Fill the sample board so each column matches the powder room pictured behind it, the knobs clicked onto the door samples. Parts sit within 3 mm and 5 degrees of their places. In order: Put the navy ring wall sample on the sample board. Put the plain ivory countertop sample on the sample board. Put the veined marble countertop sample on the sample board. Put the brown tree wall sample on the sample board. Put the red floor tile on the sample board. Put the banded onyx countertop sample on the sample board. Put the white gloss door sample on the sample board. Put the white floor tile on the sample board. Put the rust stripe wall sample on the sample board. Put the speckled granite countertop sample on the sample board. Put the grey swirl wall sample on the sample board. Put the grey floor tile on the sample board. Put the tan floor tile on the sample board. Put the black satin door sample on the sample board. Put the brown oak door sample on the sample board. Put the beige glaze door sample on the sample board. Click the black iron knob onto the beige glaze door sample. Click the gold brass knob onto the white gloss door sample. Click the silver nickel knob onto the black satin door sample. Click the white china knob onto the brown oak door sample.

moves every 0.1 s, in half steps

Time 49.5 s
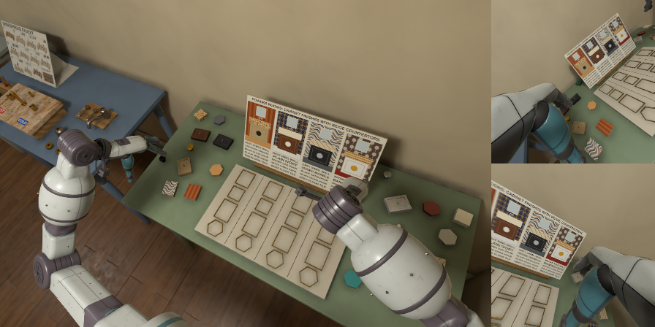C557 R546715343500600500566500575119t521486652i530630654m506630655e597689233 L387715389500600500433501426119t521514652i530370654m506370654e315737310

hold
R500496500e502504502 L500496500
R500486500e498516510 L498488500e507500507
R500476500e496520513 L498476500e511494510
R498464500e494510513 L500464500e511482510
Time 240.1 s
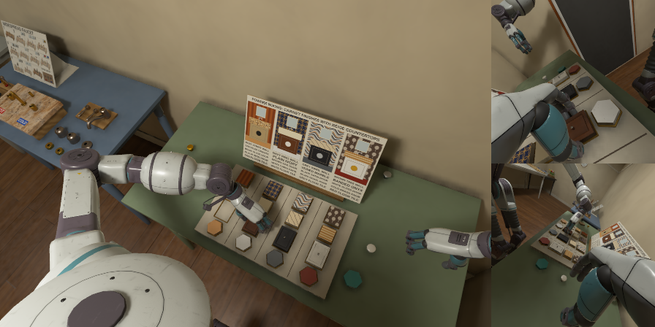C557 R604735311501600500416501554071t522512653i534603655m509603654e607664193 L476775354501600500413501549056t520482653i534405654m509405655e344694375

Lt500500499i500499500m500499500
Lt500502500i500497500m500497500
Lt500506500i500493500m500493500
L500496500t501509500i500491500m500491500
L500484500t501506500
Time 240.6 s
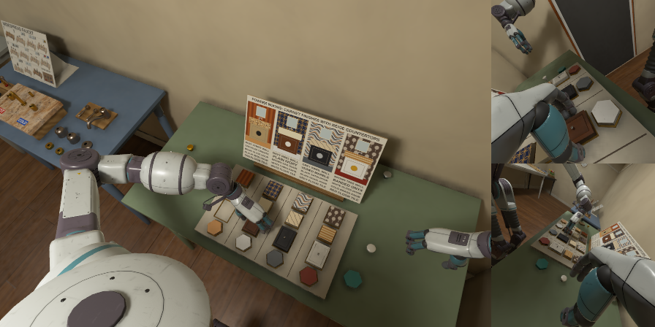C557 R604735311501600500416501554071t522512653i534603655m509603654e607664193 L475774354501600500413501549071t521488653i534397654m509397655e344694375

L500470502
L497464504
L490468509500498500500
L476478520500492500500
L461486536500488500500
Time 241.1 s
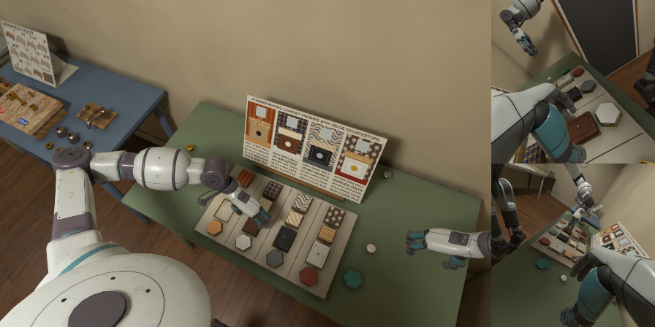C557 R605735311501600500416501554071t522512653i534603655m509603654e607664192 L472767357501600500411501546075t521490653i534395654m509395655e340690374

L444492554500484500500
L433496564500482500500
L426500569500480500500i499500500e435462465
L423500572500480500500
L423500574500480500500
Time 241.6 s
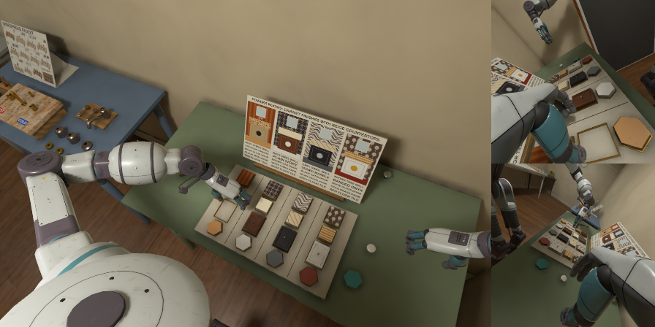C557 R604735311501600500416501554071t522512653i534603655m509603654e607664192 L453766375501600500405501530075t521490653i533395654m509395655e324682365

L423502572500478500500
L423500574500478500500
L423500572500478500500
L423502572500480502500
L425500573502480502500
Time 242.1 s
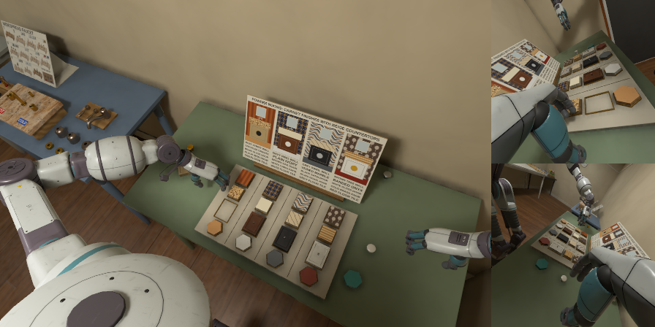C557 R604735311501600500416501554071t522512653i534603655m509603654e607664193 L433766394501600500401501511075t521490653i533395654m509395655e311675355

L425500573502478500500
L423500572500478500500
L421500574500478500500
L423502572502480500500
L423504572502480502500
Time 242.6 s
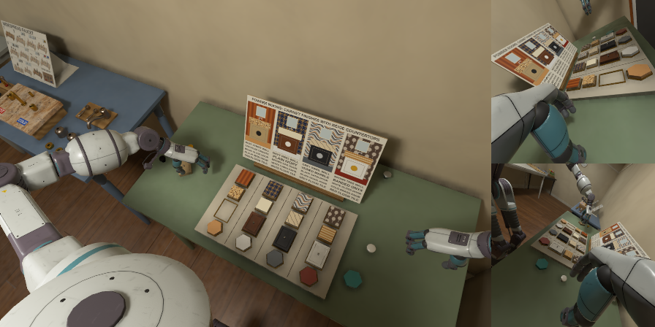C557 R604735311501600500416501554071t522512653i534603655m509603654e607664192 L412767414501600500400501491075t521490653i533395654m509395655e305670349

L427506571500480502500
L435512562500482500500e495488495
L447522550502484500500
L468528533502490500500
L484532513
